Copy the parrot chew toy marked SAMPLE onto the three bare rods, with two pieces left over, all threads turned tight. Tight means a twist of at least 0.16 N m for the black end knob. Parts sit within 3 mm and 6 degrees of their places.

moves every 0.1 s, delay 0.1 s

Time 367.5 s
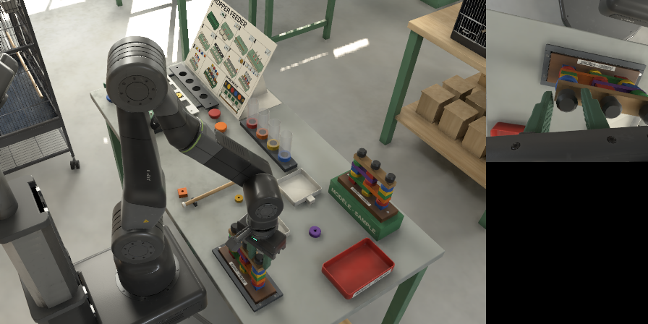C546 R512752416500600500413500549035e455621424

R500500500500446500500
R500499500500445500500
R500499500500445500500
R499500501500446500500
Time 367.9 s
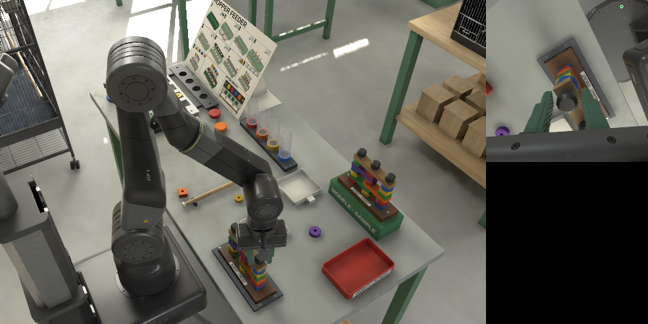C546 R512752416500600500402500478035e455621424

R499500501500446500500
R500500500500445500500
R500500500500445500500
R500500500499446500500
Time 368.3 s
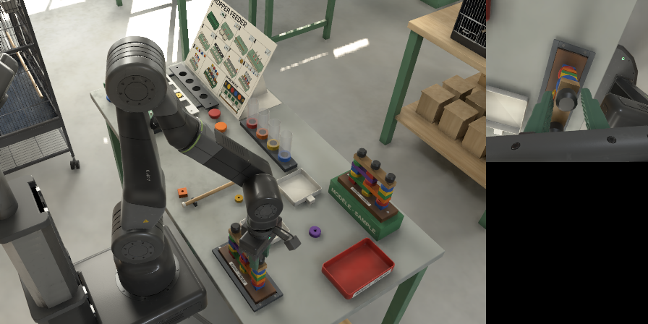C546 R512752416500600501461501408035e455621424

R500500500499446500500
R499500500500446500500
R499499500500446500500
R500499500500445500500
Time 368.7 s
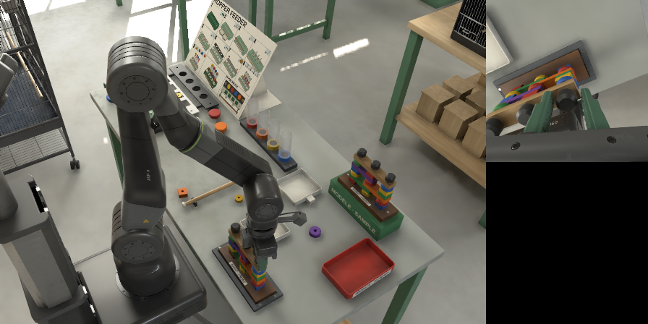C546 R512752416500600500532500405035e455621424

R500500501500445500500
R500500501500446500500
R500500500500446500500
R500500500500446500500
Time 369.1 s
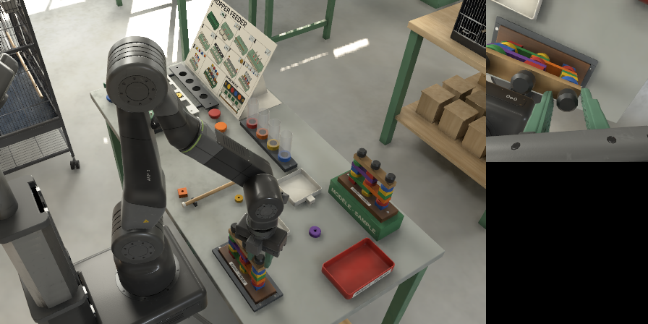C546 R512752416500600500592500460035e455621424

R500500500500446500500
R499500500500445499500
R499500500500447499500
R500499500500457500500
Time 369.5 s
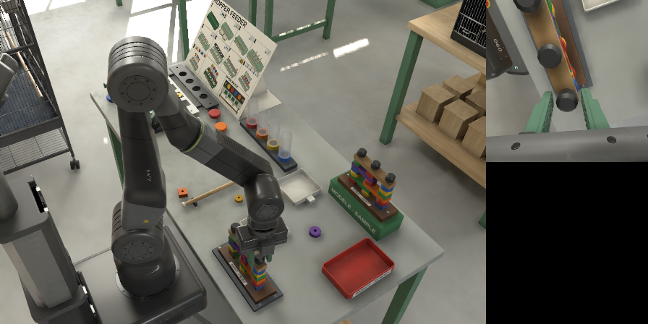C546 R512752416500600500586500550035e455621424

R500499500500469500500
R500500500500483500500
hold
hold
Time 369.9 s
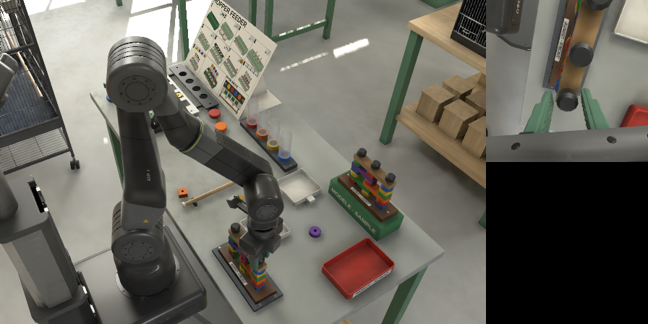C546 R512752416500600500560500580035e455621424

R499500501500500500465
hold
hold
R500499500
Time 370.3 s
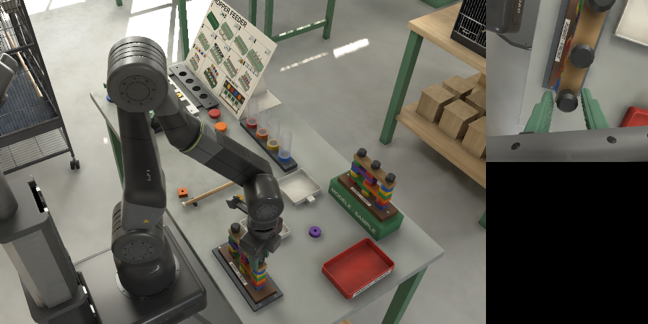C546 R512752416500600500560500580034e455621424

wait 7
R499499500
hold
hold
hold
hold
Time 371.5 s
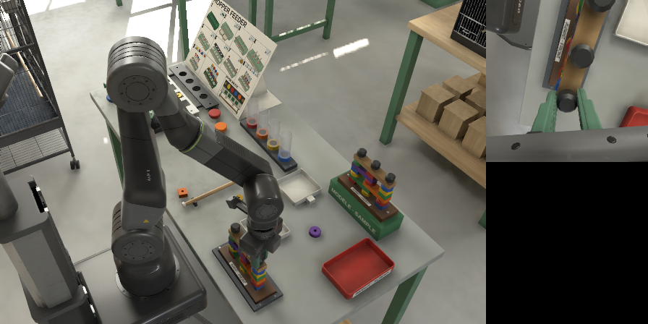C546 R512752416500600500560500580024e455621424

R500499500500523500500
R500499500500546500500
R500499500500554500500
R499499500500554500500
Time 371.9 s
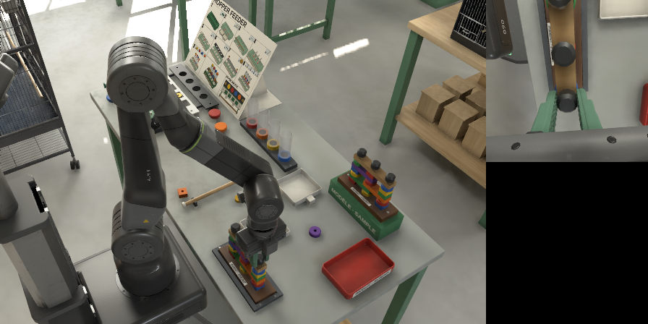C546 R512752416500600500593500536024e455621424

R499499500500554500500
R500499500500555500500
R500499500500555500500
R499499500500554500500
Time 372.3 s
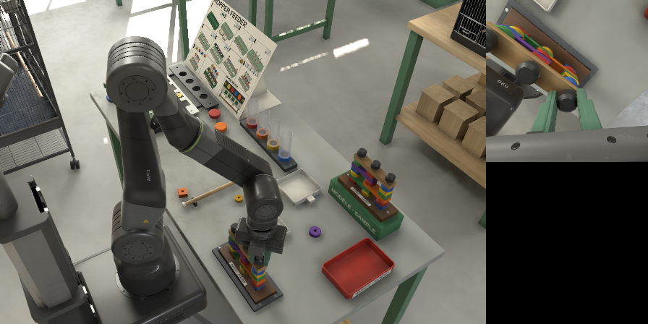C546 R512752416500600500589500455024e455621424

R499499501500554500500
R499499501500555501500
R499499500500555501500
R499499500500554500500
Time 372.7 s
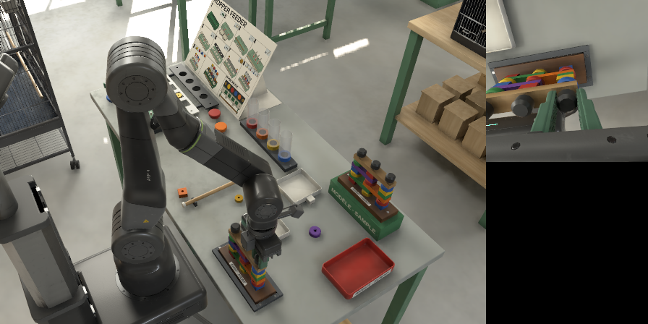C546 R512752416500600500536500407024e455621424

R499499500500554500500
R499499500500555501500
R499500500501555501500
R499499500501554500500
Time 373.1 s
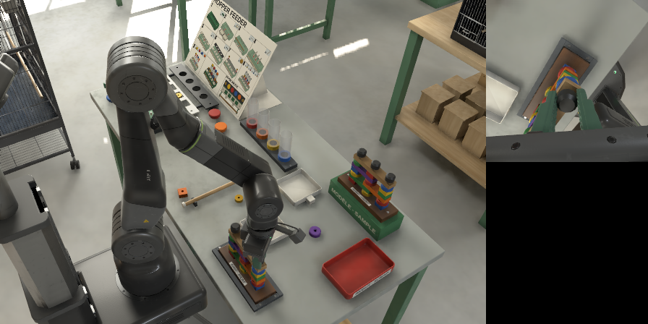C546 R512752416500600500455500411024e455621424

R499499501500554500500
R500499501500554500500
R500499501500555500500
R499499500501555500500
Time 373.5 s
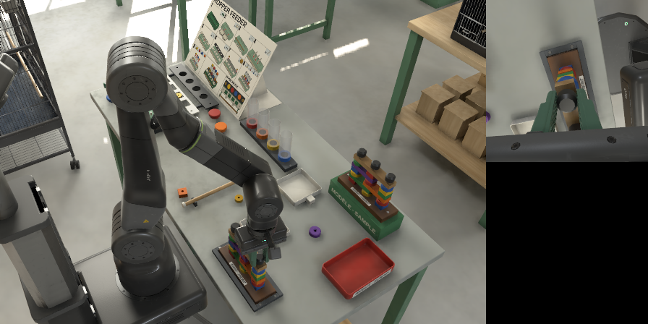C546 R512752416500600500401500484024e455621424

R499500500501554500500
R500499501500554500500
R500499501500555500500
R499499500500553500500
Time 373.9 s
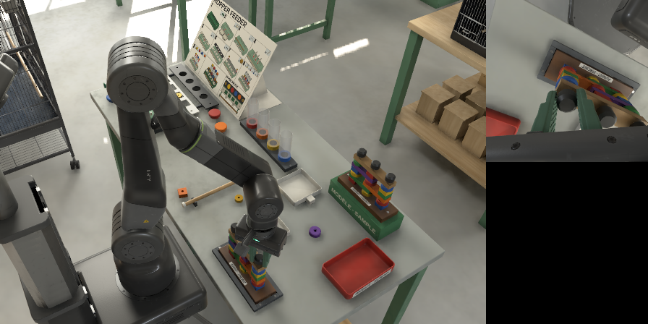C546 R512752416500600500422500562024e455621424

R499499500500543500500
R500499501500532500511
R500499501500517500500
R500499500500505500500
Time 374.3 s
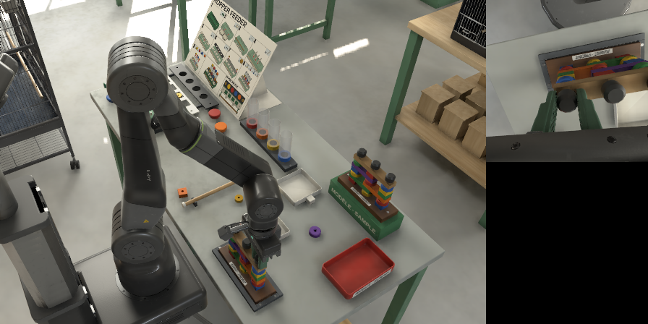C546 R512752416500600500461500592024e455621424

hold
hold
hold
R499500500500496500500
